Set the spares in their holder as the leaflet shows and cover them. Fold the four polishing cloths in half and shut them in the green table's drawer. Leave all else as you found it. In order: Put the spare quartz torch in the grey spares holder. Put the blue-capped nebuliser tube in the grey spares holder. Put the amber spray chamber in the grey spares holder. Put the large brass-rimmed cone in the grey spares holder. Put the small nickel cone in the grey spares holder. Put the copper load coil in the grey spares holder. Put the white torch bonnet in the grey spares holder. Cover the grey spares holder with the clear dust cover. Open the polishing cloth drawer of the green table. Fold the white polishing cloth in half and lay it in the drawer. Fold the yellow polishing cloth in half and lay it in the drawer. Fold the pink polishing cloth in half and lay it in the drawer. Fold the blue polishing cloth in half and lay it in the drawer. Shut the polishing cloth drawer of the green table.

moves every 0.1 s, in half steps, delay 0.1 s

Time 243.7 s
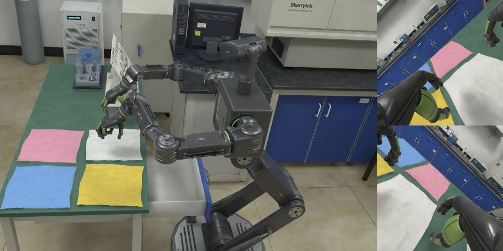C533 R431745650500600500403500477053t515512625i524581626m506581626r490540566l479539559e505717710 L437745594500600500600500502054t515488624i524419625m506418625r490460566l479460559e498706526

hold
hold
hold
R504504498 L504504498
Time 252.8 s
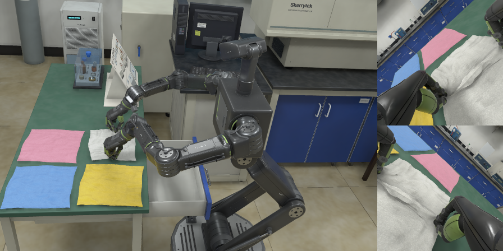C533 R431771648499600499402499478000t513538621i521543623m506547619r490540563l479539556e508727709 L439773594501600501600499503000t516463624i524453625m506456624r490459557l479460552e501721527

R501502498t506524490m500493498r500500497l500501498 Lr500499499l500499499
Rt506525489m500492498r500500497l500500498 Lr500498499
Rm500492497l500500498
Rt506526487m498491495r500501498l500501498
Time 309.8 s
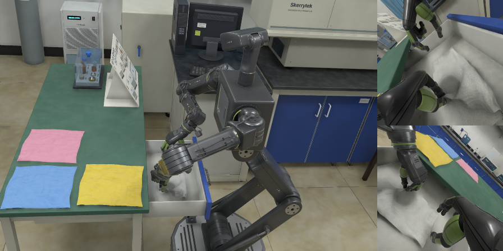C533 R506782620500600500403500475050t515514624i524580625m506580626r490540566l479539560e518739702 L497802580500600500521500402000t514465625i519451625m508451626r490459557l478459552e509700504

L509478501r499499499
L509480501r499499499
L511480502
L512482500r500499499
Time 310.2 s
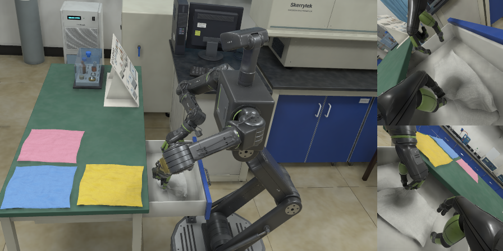C533 R506782620500600500403500475050t515514624i524580625m506580626r490540566l479539560e518739702 L498798580500600500521500402000t514465625i519451625m508451626r490458556l478458551e509697503

L514484499500498500500
L516484500
L518486501500496500500
L518488501
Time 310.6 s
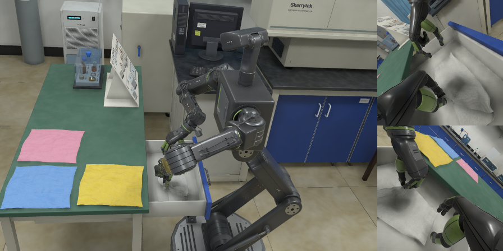C533 R506782620500600500403500475050t515514624i524580625m506580626r490540566l479539560e518739702 L501794580500600500522500403000t514465625i519451625m508451626r490457556l478458551e511696500

L521490500500496500500
L521490500500496500500
L519492499500496500500
L516492500502496501500
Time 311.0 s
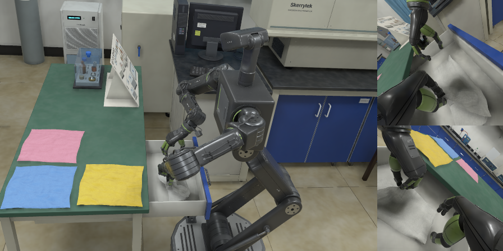C533 R506782620500600500403500475050t515514624i524580625m506580626r490540566l479539560e518739702 L505792580500600500525499403000t514465625i519451625m508451626r490457556l478458551e514699496

L514494499
L512496500500498500500
L509498501
hold
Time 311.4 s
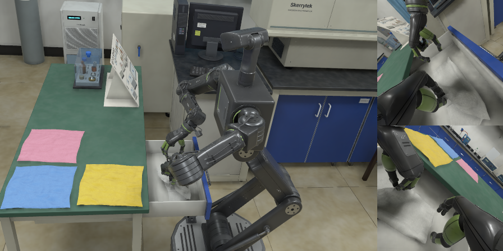C533 R506782620500600500403500475050t515514624i524580625m506580626r490540566l479539560e518739702 L508791580500600500527500404000t514465625i519451625m508451626r490457556l478458551e517701494

hold
hold
L501500498500498500500
L499502497
L499506495500496500500
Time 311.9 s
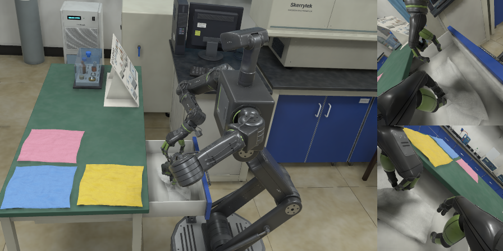C533 R506782620500600500403500475050t515514624i524580625m506580626r490540566l479539560e518739702 L508791580500600500528500404000t514465625i519451625m508451626r490457556l478458551e517702493

L497508494500494500500
L497508494500492500500
L497510494499492502500
L498512492499494502500
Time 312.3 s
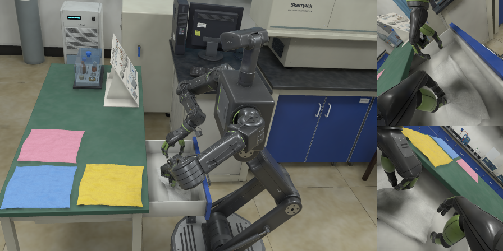C533 R506782620500600500403500475050t515514624i524580625m506580626r490540566l479539560e518739702 L507793579501600500532500405000t514465625i519451625m508451626r490457556l478458551e519704492

L495510493502496501500
L497510494502496501500
L497512494
L497512494
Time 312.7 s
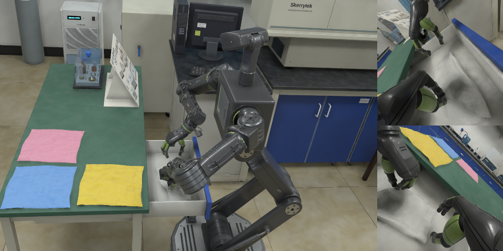C533 R506782620500600500403500475050t515514624i524580625m506580626r490540566l479539560e518739702 L506796577500600500536500407000t514465625i519451625m508451626r490457556l478458551e521707491

L499512495
L499514495
L499514495
L498510496
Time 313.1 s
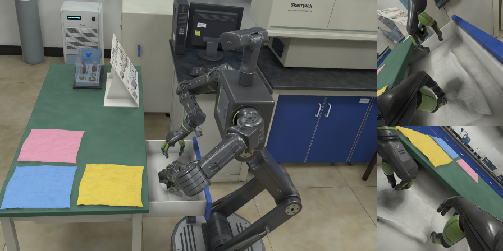C533 R506782620500600500403500475050t515514624i524580625m506580626r490540566l479539560e518739702 L505799576500600500536500407000t514465625i519451625m508451626r490457556l478458551e522709491

L498508496
L499506497
L501504498
hold
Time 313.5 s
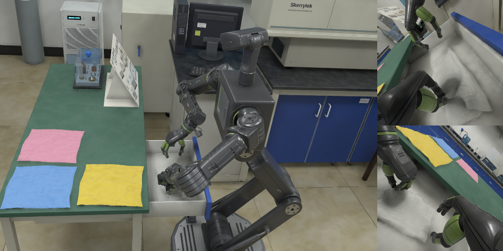C533 R506782620500600500403500475050t515514624i524580625m506580626r490540566l479539560e518739702 L505802575500600500536500407000t514465625i519451625m508451626r490457556l478458551e522710491

L500500500
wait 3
L503498499
L504498498t503481493i503506498m498504496r500501502l500501501
L503498495t501503498i503491501m500485500r500502506l500501503
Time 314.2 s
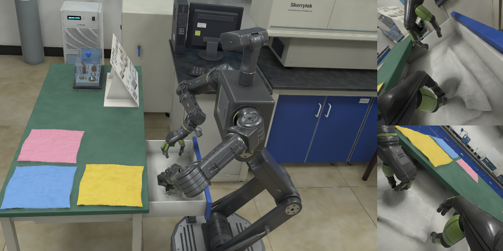C533 R506782620500600500403500475050t515514624i524580625m506580626r490540566l479539560e518739702 L505802575500600500536500407000t514465625i519451625m508451626r490457556l478458551e522710491

L503498495t500519499i503471501m500475501l501503506
L503498495t500524500i502470500m499475500l501502507
L503498495t500518500i502480499m499482499r500500502
L504498493t500507500m499492499r500500502
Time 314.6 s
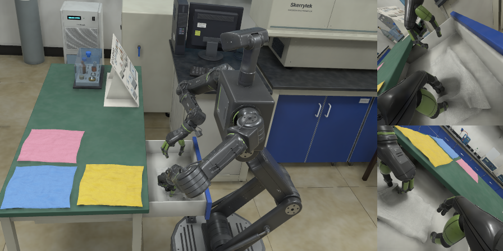C533 R506782620500600500403500475050t515514624i524580625m506580626r490540566l479539560e518739702 L505802574500600500536500407036t515479625i523427626m507429626r490459562l479461557e523710490

L504498493t500501500r500500502
L505498496r500500502
L505498496r500500502
L504498493r500500502
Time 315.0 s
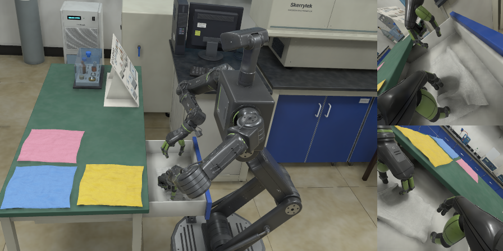C533 R506782620500600500403500475050t515514624i524580625m506580626r490540566l479539560e518739702 L506802573500600500536500407050t515486625i524421625m506421625r490459564l479461559e523709489

L504498493
L503500495
L503500495
L504498493
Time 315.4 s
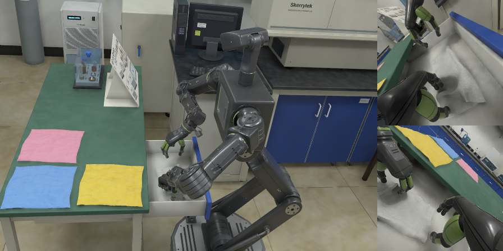C533 R506782620500600500403500475050t515514624i524580625m506580626r490540566l479539560e518739702 L506802571500600500536500407050t515486625i524421625m506421625r490459566l479461559e524709488

L506498494
L505498496
L503498495
L503498495
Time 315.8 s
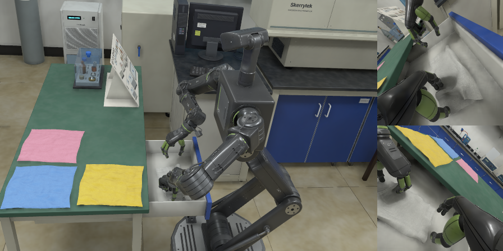C533 R506782620500600500403500475050t515514624i524580625m506580626r490540566l479539560e518739702 L507802570500600500536500407050t515486625i524421625m506421625r490459566l479461559e525709487

L502498497
hold
hold
hold
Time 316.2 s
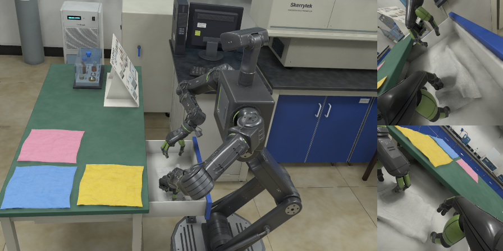C533 R506782620500600500403500475050t515514624i524580625m506580626r490540566l479539560e518739702 L507802569500600500536500407050t515486625i524421625m506421625r490459566l479461559e526708487

R500498500t500490500i500509500m500509500 L500490500
R496498500t500494500i500506500m500506500 L501482498t500501500i500499500m500499500
R494496499t500494500i500506500m500506500 L502472497
R492496498t500499500i500500499m500501500 L504462498t500502500i500498500m500498500
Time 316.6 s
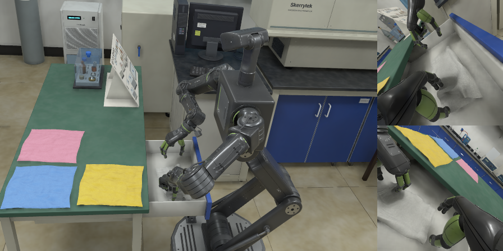C533 R505782620500600500403500475063t515508624i524586626m507586626r490540566l479539560e518739702 L507800569500600500536500407051t515486625i524420625m506420625r490459566l479461559e526707486

R489496498i500499500 L502454497498494499500
R489494498t500501500i499500500 L499450495498486499500t500502500i500498500m500498500
R489492498t501507500i500498500m500497499r500500499l500501499 L496456495500478500500e521490484
R488492497t500504500i500496500m500496500r500499500 L495466497500472500500t500502500
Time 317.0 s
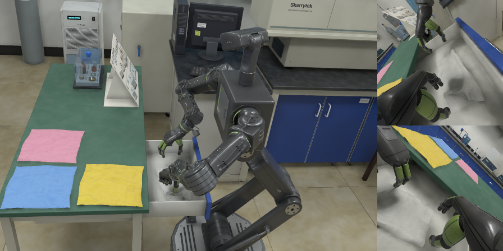C533 R503781620500600500403500475063t515508624i523586625m507587626r490540566l479539560e517738702 L507790568500600500543500410055t515488625i524418625m506418625r490459566l479461559e528701484

R488492497t501508500i500495500m500496500r500500499 L494472499500470500500m500499500
R488492497t500499500i500499500m499500500r500500501 L495476497500470500500i500499500m500499500
R489492498m500499500l500500501 L495480497500470500500m500499500
R489490498t500496500i500502500m500501500 L494480499500470500500t500501500i500498500m500498500
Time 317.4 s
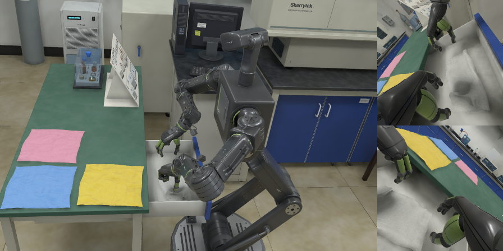C533 R500779619500600500403500475054t515513624i523582625m506583625r490540566l478540559e516737702 L505784567500600500562500421057t515489625i524417625m506417625r490459566l479461559e533703481

R489490498t500498500 L494480499500470500500
R489490498t500498500i500502500m500502500 L495480497500470500500t500502500i500498500m500498500
R492488498 L493480496500470500500
R492488498t500498500i500502500m500502500 L494480499500472500500t500502500m500499500
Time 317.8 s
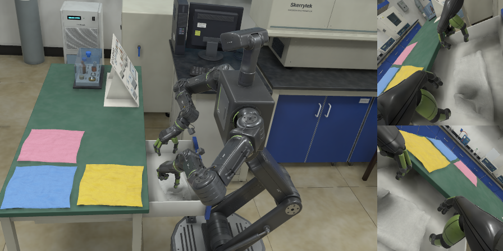C533 R497778619500600500403500475058t515510624i523584625m506584625r490540567l478539560e514736701 L504781567501600500576499436060t515490625i524416625m506415625r490459566l479461559e535707480

R492488498 L494480499499472502500i500499500m500499500
R492486498t500498500i500502500m500502500 L494480499499470502500t500502500i500498500m500498500e486504508
R492486498i500501500 L494482499500470500500
R494486499t500498500i500502500m500502500 L494482499500470500500t500502500
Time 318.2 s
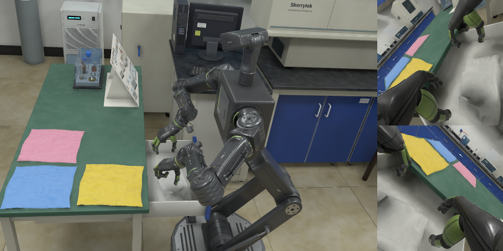C533 R495775618500600500403500475063t515508624i524586625m506586625r490540567l478539560e513735701 L502776566500600500590500457064t515492625i524414625m506414625r490459566l479461559e534708481

R494486499500502500500i500501500 L495482497500470500500m500499500
R497486498t500498500i500502500m500502500 L495484497500470500500t500502500i500498500m500498500
R497486498i500501500m500501500 L497484498500470500500
R495484497t500498500i500501500m500501500 L496486500500472500500
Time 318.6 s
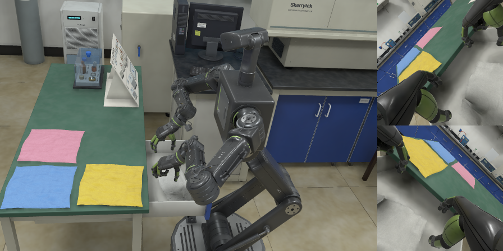C533 R494772618500600500403500475067t515506625i524588625m506588625r490540567l478539560e511734700 L500773565500600500598500479067t515494625i524412625m506412625r490459566l479461559e531711484

R497486498i500501500 L494488499500474500500
R498488499m500501500 L495492497500476500500t500501500
R498490499 L497494498500482500500e484502516
R500492500 L500494500498490499500
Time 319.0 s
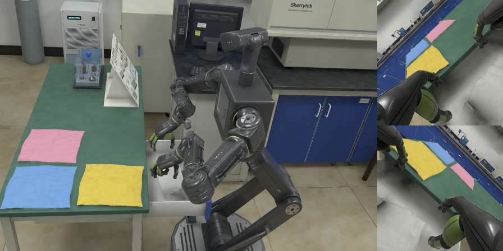C533 R493770617500600500403500475069t515505625i524589625m506589625r490540567l478539560e510734699 L499771565501600500600499498069t515495625i524411625m506411625r490459566l479461559e527713488

L500496500497494501500
L502498501499498502500
L502498501
hold
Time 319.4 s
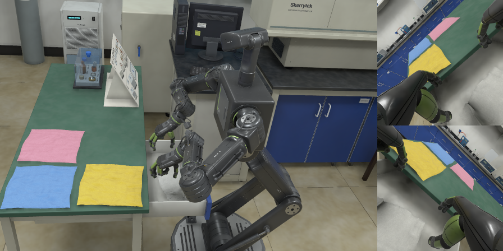C533 R493769617500600500403500475069t515505625i524589625m506589625r490540567l478539560e510733699 L499771565500600499600500501069t515495625i524411625m506411625r490459566l479461559e525713489

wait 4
R504498500
hold
hold
hold
R495492497t500499500e490492497 L496492495i500499500m500499500
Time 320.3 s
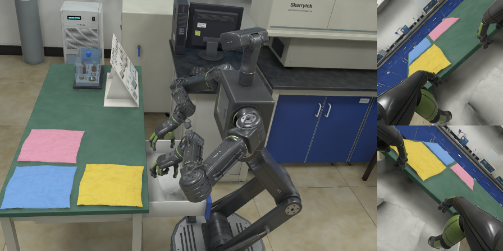C533 R493769617500600500403500475069t515505625i524589625m506589625r490540567l478539560e510734699 L499771565500600499600500501069t515495625i524411625m506411625r490459566l479461559e525713489

R489484491i500501500m500501500e484488491 L489484491t500501500i500498500
R480474486t500499500 L482474487m500499500
R474466480t500498500i500502500m500502500 L475468483t500502500m500498500
R468460475m500501500 L468464479
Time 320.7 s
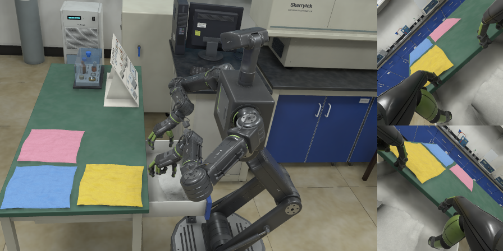C533 R490766616500600500403500475070t515504625i524590625m506590625r490540567l478539560e507732697 L496768564500600499600500501071t515496625i524410625m506410625r490459566l479461559e526710488

R463458472t500498500i500502500m500502500 L462460473t500502500i500499500m500498500
R460462470m500501500 L458464469502500501500
R457466466 L456470468
R454472464 L455476467
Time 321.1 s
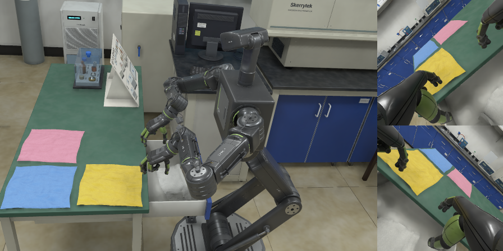C533 R482758610500600500403500475074t515502625i524592625m506592625r490540567l478539560e500729690 L488760558500600500600500501074t515498625i524409625m506408625r490459566l479461559e529704483

R452480463 L454480464
R453484461e476484463 L453482461e514478487
R454484459 L453484461
R454484459 L455486462
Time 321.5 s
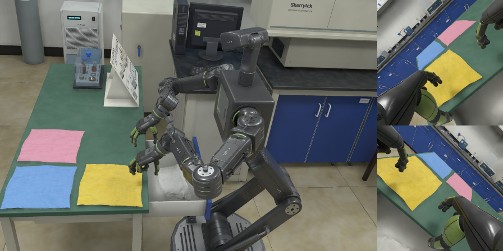C533 R472754601500600500403501475075t515502625i524592625m506592625r490540567l478539560e494726681 L477756550500600501600500501074t515498625i524409625m506408625r490459566l479461559e533699480

R454486459 L456486460
R455488458 L454488459
R455490458499502502500 L454490459498500499500
R455492458 L454492459
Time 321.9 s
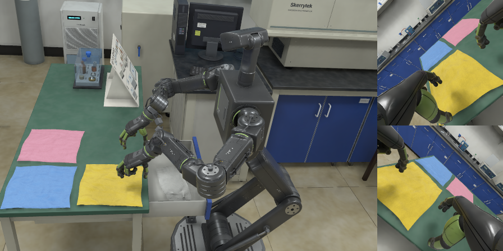C533 R461751592501600501403501475075t515502625i524592625m506592625r490540567l478539560e490723672 L467753541500600501600500501074t515498625i524409625m506408625r490459566l479461559e536697478

R457492459 L456492460
R462494462 L461494463
R468496467 L468494467
R475496476 L476496477
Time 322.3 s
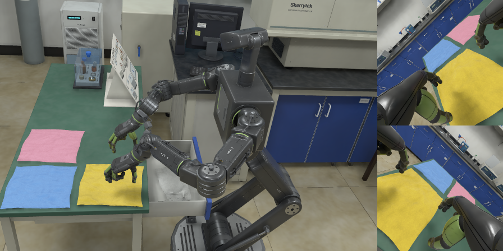C533 R451750582501600500403501476075t515502625i524592625m506592625r490540567l478539560e488721662 L457752532501600500600499501074t515498625i524409625m506408625r490459566l479461559e536696478

R483496485 L483496485
R492498493
R500498500 L500496500
Le501492498
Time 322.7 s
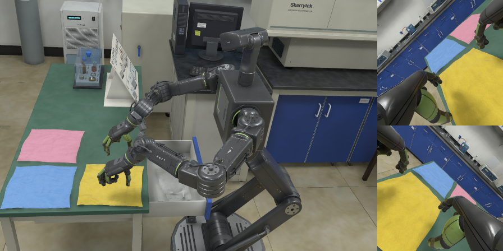C533 R447749578500600500403500476075t515502625i524592625m506592625r490540567l478539560e487720657 L453752528501600500600499501074t515498625i524409625m506408625r490459566l479461559e535696478

Re498494503
hold
hold
hold
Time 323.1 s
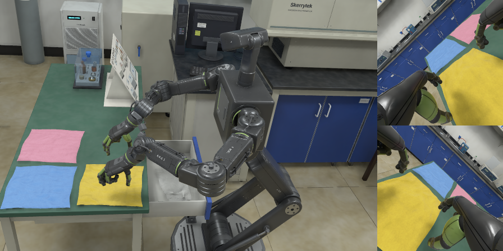C533 R447749578500600500403500476075t515502625i524592625m506592625r490540567l478539560e487719658 L453752528501600500600499501074t515498625i524409625m506408625r490459566l479461559e535695478

hold
L502498504
R500496504 L501498505
hold
hold
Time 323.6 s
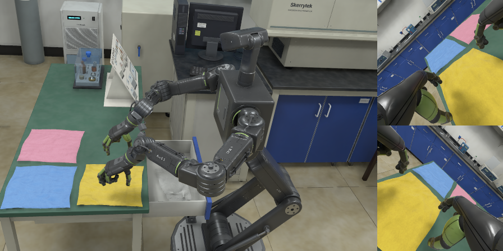C533 R447749578500600500403500476075t515502625i524592625m506592625r490540567l478539560e487719658 L453752528501600500600499501074t515498625i524409625m506408625r490459566l479461559e535695478

R503498502
hold
R502502501 L502500501
R499508502 L499506502
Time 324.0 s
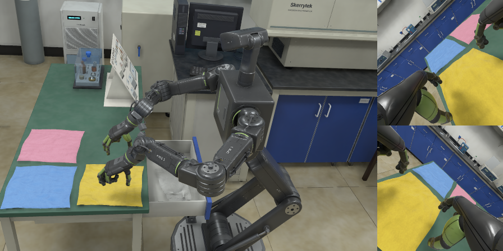C533 R447749578500600500403500476075t515502625i524592625m506592625r490540567l478539560e487719658 L453752528501600500600499501074t515498625i524409625m506408625r490459566l479461559e535695478

R497516501 L496516500
R493524500 L491524499
R492532498 L489530496
R492538498 L487534495499500502500
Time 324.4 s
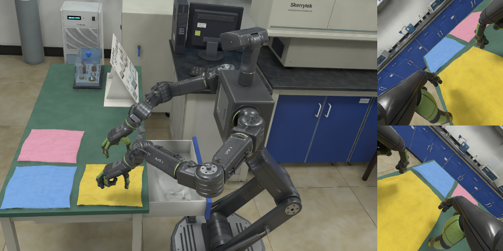C533 R446754578500600500403500476075t515502625i524592625m506592625r490540567l478539560e487721658 L451757527501600500600499501074t515498625i524409625m506408625r490459566l479461559e534697479

R489538498 L486538496
R489538498 L486538496
R489538498 L488538497
R492534498 L488532497
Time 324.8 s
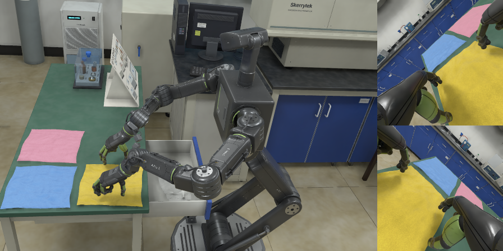C533 R443763577500600500403500476075t515502625i524592625m506592625r490540567l478539560e489724657 L447765526500600500600500501074t515498625i524409625m506408625r490459566l479461559e532701480

R494526499 L492524498
R496518500499498502500 L494518499
R497510501 L497510501
hold
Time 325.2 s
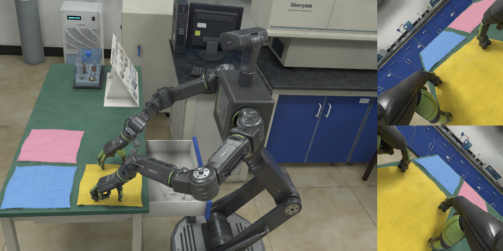C533 R441769576500600500403500475075t515502625i524592625m506592625r490540567l478539560e490727656 L445771525500600500600500501074t515498625i524409625m506408625r490459566l479461559e531704482

L502498501
hold
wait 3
R501502503 L501502503
R502506504 L501504503
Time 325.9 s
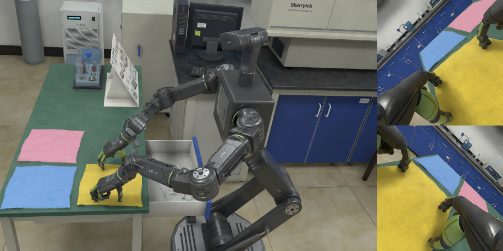C533 R441769576500600500403500475075t515502625i524592625m506592625r490540567l478539560e490727656 L445771525500600500600500501074t515498625i524409625m506408625r490459566l479461559e531704482

R503508502 L502506501
R502506501 L502506501
R502506501 L503506502
R502506501 L502506504
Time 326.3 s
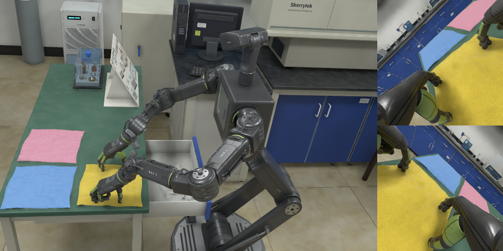C533 R441771576500600500403499475074t515502625i524592625m506591625r490540567l478539560e491728656 L445773525500600500600500501075t515498625i524409625m506408625r490459566l479461559e531705482

R502508504 L502506504
L502508501t501500500
R501508503m500501501
L503508502
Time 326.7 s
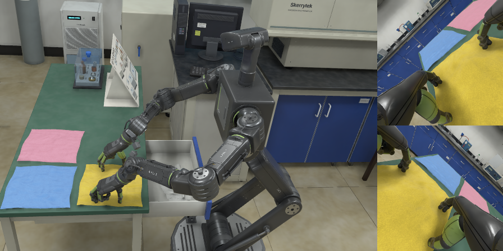C533 R441771576499600500403499475074t515502625i524592625m506591625r490540567l478539560e491728656 L445773525500600500600500501075t514499624i524409625m506408625r490459566l479461559e530705483

Lt502499500
Lm500500501
hold
Lm500499501
Rm501502501 Lm500499501
hold
Rt501501500m501503502
Lt502498500
hold
R503510502500500500500m500504501 L503506502t503498500
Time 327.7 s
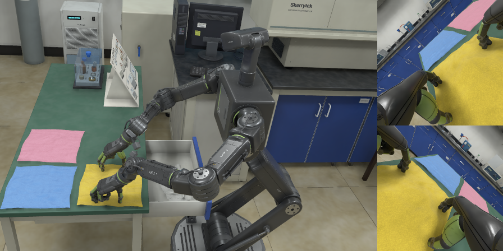C533 R441771576498600500403498475074t515502624i524592625m506591626r490540567l478539560e491728655 L445773525499600500600501501075t514499624i524409625m506409625r490459566l479461559e530705483

hold
R502508504
Rt500499500
Rm501504500 Lm500498500
Rt500505500i500495500m500496499 Lt500493501i499505500m500505500
hold
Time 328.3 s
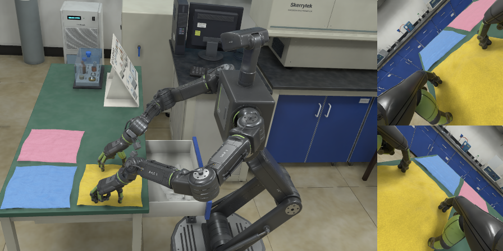C533 R441771576498600499403498475074t515502624i524592625m506591626r490540567l478539560e491729656 L445773525499600500600501501075t515498624i524409625m506408625r490459566l479461559e531705483

Ri500495500m500495500 Li500505500
R502506504t500506500i500495500m500495500 Lt500499500i500505500
Ri500495500 Li500505500m500505500
Rt500502500i500495500m500499500 Li500505500m500501500
